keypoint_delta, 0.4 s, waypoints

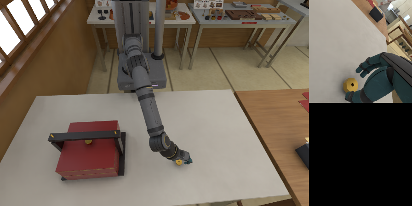R 146 721 254, 0 100 0, 99 0 -12, 41, tips 12 13 105, 20 67 106, 5 67 105. Base. Camera 754, 3 77 64, 100 -4 0

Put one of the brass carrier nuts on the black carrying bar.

R500518499513501501486501498t500505500i500491500m500492500 B500500500
